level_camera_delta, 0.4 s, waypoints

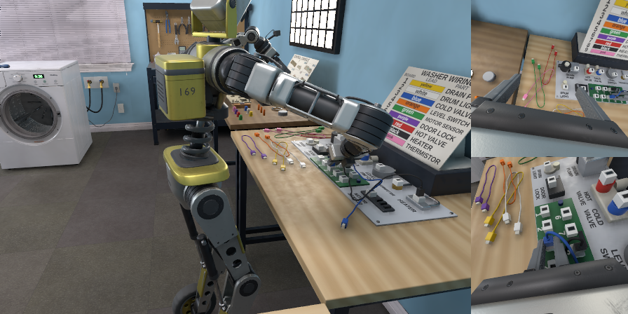R 353 467 1073, -13 68 72, 98 -1 19, 17. L 218 201 1487, 71 70 6, 9 0 -100, 110. Base. Camera 515, 0 39 92, 100 0 0

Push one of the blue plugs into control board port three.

R500503500498500500483 L501501501500500500500 B500500500
